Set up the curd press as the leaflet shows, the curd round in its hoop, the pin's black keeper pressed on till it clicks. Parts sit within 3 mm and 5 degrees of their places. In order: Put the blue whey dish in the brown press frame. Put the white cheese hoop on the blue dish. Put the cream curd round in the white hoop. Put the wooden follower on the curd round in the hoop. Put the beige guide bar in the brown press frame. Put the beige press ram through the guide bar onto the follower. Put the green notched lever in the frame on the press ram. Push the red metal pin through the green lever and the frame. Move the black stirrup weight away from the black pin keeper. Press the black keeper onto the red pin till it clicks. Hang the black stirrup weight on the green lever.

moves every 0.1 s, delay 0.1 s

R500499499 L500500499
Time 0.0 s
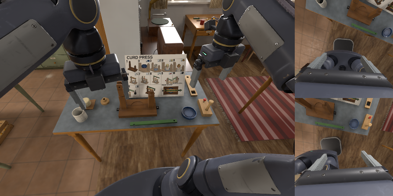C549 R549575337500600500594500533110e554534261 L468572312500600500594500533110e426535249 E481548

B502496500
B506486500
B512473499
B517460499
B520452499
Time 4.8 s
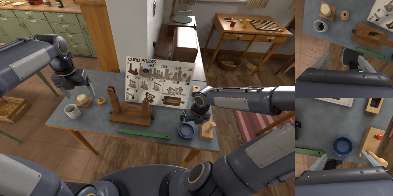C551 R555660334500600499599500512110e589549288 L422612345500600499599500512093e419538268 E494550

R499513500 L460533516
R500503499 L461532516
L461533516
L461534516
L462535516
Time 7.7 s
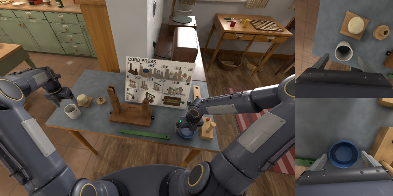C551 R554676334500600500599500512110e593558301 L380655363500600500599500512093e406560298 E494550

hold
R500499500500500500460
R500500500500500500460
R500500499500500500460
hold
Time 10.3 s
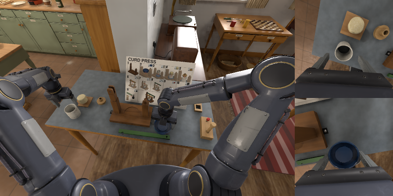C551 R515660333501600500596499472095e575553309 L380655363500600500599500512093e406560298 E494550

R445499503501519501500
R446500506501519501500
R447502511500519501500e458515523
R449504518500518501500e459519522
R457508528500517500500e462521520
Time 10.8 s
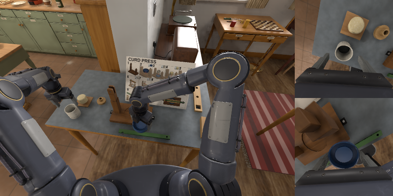C551 R486661337500600499581499441095e553558322 L380655363500600500599500512093e406560298 E494550

R465511536501516500500e466524518
R477513543501515501500
R488514545501512501500
R497511539501509501500
R502507526501506500500
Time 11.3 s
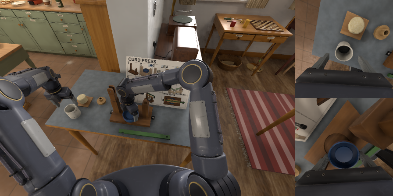C551 R472667357500600499562499422095e537570331 L380655363500600500599500512093e406560298 E494550

R504503513
hold
R501499500
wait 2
R502500499
R502502499500500501500
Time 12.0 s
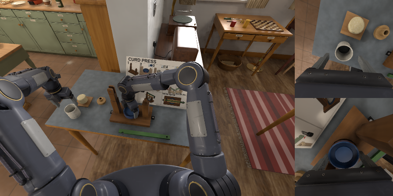C551 R472669362500600500559500420095e535573332 L380655363500600500599500512093e406560298 E494550

R502505499
R501507499
R501506500
R501503500
hold
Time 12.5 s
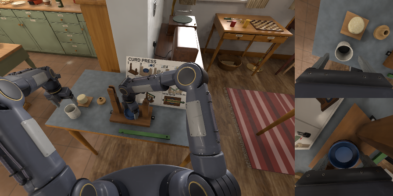C551 R473672362500600500559500420095e535574333 L380655363500600500599500512093e406560298 E494550

R501500499
hold
hold
R501500499500500500514
R501500499500500500508
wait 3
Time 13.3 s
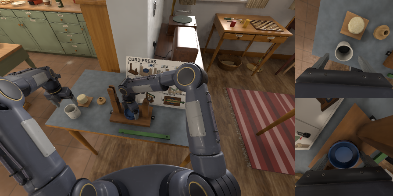C551 R473672362500600500560500420108e535574333 L380655363500600500599500512093e406560298 E494550

hold
R501496499 L501501499
R501491499 L501504499
R502482496500499501500e507494498 L502510498
R503471490500498501500e511487494 L502516498
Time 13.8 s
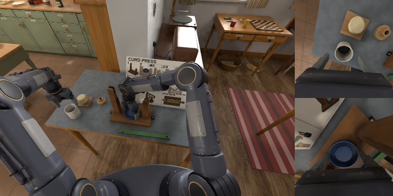C551 R473670362500600500560500420103e535574333 L380656363500600500599500512093e406560298 E494550

R509464482500497500500 L501520499
R516462472500495500500 L500520499
R526463467500493500500 L501517499
R536467467500492500500 L502512499
R542472469499492500500 L502506499501500500460
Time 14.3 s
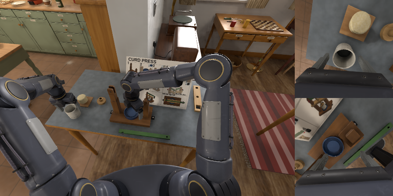C551 R481652350499600501567501425103e545561325 L380666362500600500599500512093e405564301 E494550

R545475471499491500500e542478470 L501502499501500500460
R547478472500490499500e541480466 L500499500500500500460
R549480473500490499500
R550481474499490500500 L501499499500500501460
R552483475499489500500 L501499498500500501460
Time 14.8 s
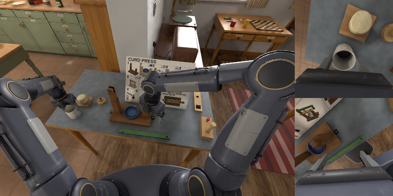C551 R505640336500600501578501438103e566548307 L380668363500600500599500512068e404565302 E494550

R552485477500489500500 L501499499500500500490
R553485477500489499500 L500499500500500500490
R553486477499489499500 L500499499501500500490
R553487477499488500500
R553487478499488500500 L501499499500500500500
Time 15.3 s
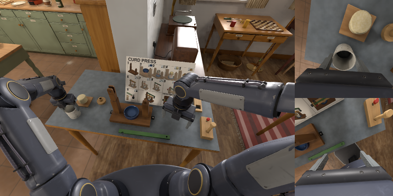C551 R532632324500600500589501455103e577538274 L380668363500600501599500512067e404565302 E494550

R554487478500489499500
R555488479500489499500
R555488478500488500500 L500499499
R555488479499488500500
R554488479499489499500
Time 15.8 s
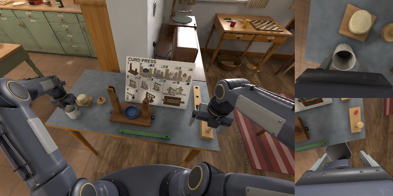C551 R560626314499600501597501475103e565535244 L380668363500600500599500512067e404565302 E494550

R555488479500490499500
R556488478500490499500
R556488478500490499500
R555488478499490499500e495499501
R556487478499490499500e498498506
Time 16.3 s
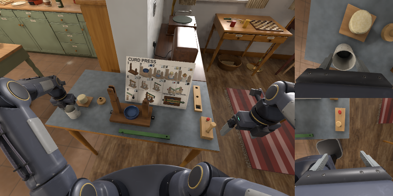C551 R588620304499600501600501493103e559537235 L380668363500600500599500512067e404565302 E494550

R556487478499491499500e502497509
R554488478500492499500
R553487477500493499500
R546489480499494499500
R534491486499496499500
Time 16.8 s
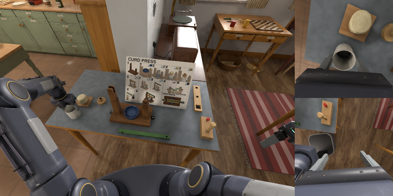C551 R615613292499600501600501509103e560535239 L380667363500600500599500512067e404565302 E494550

R520495492
R509497495
hold
hold
hold
L500493499
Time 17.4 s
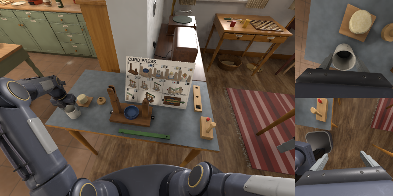C551 R622611290500600500599500511103e562535243 L380668363500600500599500512067e404565302 E494550

L502485499
R500500499 L509473496500499500500
L519465493500497500500
L533468488500495500500
L546477483500494500500
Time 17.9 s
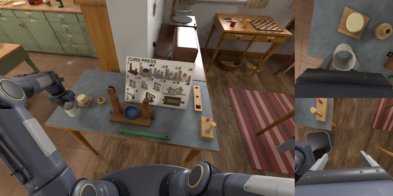C551 R622611290500600500599500511103e562535243 L384658361500600500599500514067e407559298 E494550

L553484480500493500500
L553489480500492500500
L554492480499492500500
L554493480499491499500
L555494480500491499500
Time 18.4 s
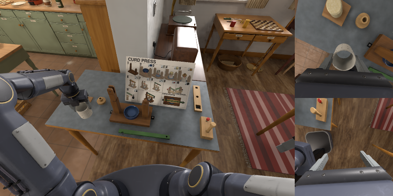C551 R622611290500600500599500511103e562535243 L410650352499600500596501527067e418546288 E494550

L554495481500491499500
L557496482500491500500
L556498486500491500500
L557500491500491500500
L556502498500491499500
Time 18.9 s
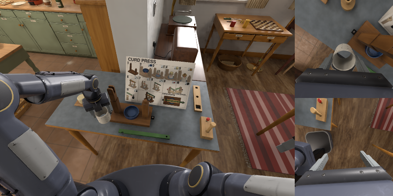C551 R622612290500600500599500511103e562535243 L440648344499600500591501542067e428540283 E494550

L555505508500491499500
L552508519500492499500
L543512532500493500500
L531514539500494500500
L518512534501495499500
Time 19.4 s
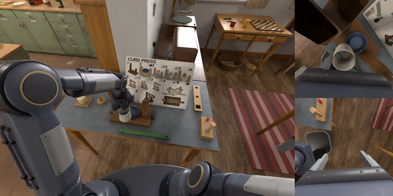C551 R622612290500600500599500511103e562535243 L467651351499600500583501556067e443544295 E494550

L508508525501497499500
L501503513
hold
hold
L499499499
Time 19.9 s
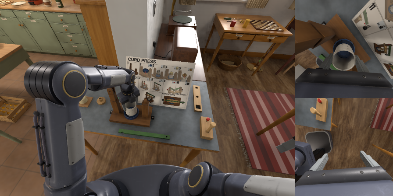C551 R622612290500600500599500511103e562535243 L472655362500600500580500560067e448551303 E494550

hold
hold
hold
L498499499
hold
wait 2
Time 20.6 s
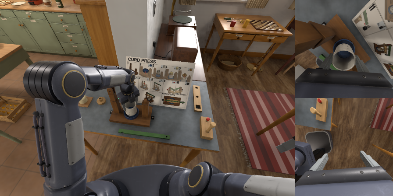C551 R622612290500600500599500511103e562535243 L472655363500600500580500560067e448551303 E494550

L499502499
L499504499
L499507500
L499510500500500499500
L499511500
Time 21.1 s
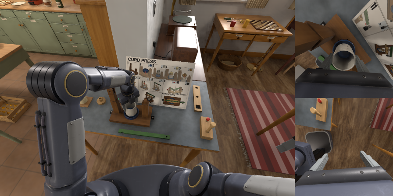C551 R622612290500600500599500511103e562535243 L472658363500600500580500560067e448552304 E494550

L499510499
L500506499
L500503499
L499501499
hold
hold
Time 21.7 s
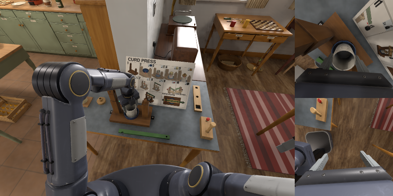C551 R622612290500600500599500511103e562535243 L472662363501600500580499560067e449554307 E494550

L499501499500500500514
hold
hold
hold
L500496499
L500491499
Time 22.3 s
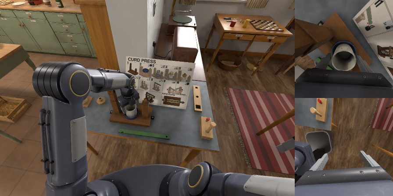C551 R622612290500600500599500511103e562535243 L472662363500600500580500560081e449554307 E494550

L499483499
L499474499
L496471488
L492475470500499500500
L484479456500498500500
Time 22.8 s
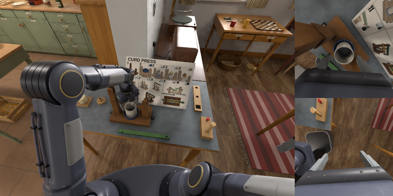C551 R622612290500600500599500511103e562535243 L471653361501600500580499560081e447549301 E494550

L475482452500498500500
L464488459500498500500
L454495471500498500500
L447501486499497500500
L444505499499497500500
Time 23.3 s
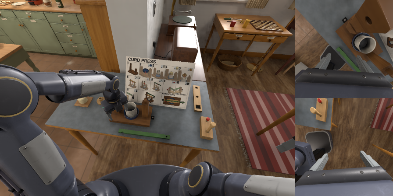C551 R622612290500600500599500511103e562535243 L457645342501600501578499562081e435539283 E494550

L444507511499497501500
L447507519500497501500
L450505526
L452504530500497500500
L454503534500497500500
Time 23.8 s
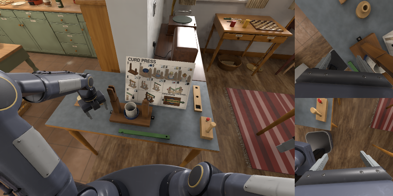C551 R622612290500600500599500511103e562535243 L429648348500600500575500566081e426542285 E494550

L457502536500497501500
L458501540501497501500
L460500540501498500500
L461501540501498500500
L462504540500497500500
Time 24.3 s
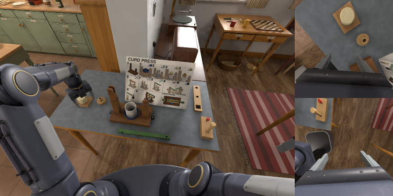C551 R622612290500600500599500511103e562535243 L406649367500600500572500570081e421553300 E494550

L463509540
L464515538501498501500
L471518531
L482519519501499500500
L492514508
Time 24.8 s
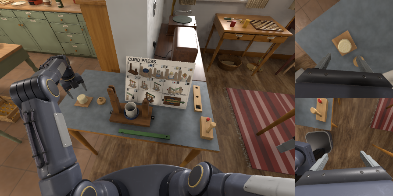C551 R622611290500600500599500511103e562535243 L387655387500600499569500572081e414575316 E494550

L497507502
hold
hold
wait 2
L501499499
hold
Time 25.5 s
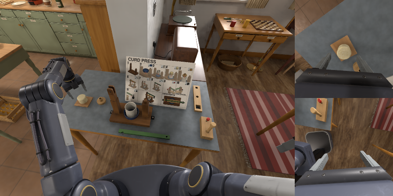C551 R622611290500600500599500511103e562535243 L385659389500600500569500573081e413580319 E494550

L501498499
hold
hold
L500500499
L500502499
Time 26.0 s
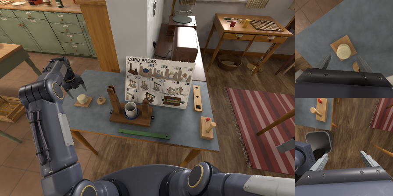C551 R622611290500600500599500511103e562535243 L385659389500600500569500573081e413580319 E494550

L500506499
L500512499500499501500
L500519499
L501519499
L500514499
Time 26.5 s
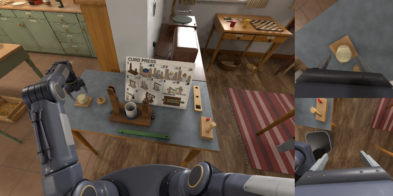C551 R622611290500600500599500511103e562535243 L385666389499600500568500573081e413582320 E494550

L500508499
hold
hold
L500499499500500500471
hold
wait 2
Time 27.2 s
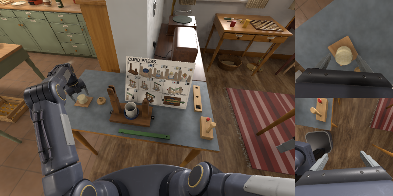C551 R622611290500600500599500511103e562535243 L385669389500600500568500573081e413584320 E494550

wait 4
L500499499500500500497
hold
hold
L500493499
L501486499
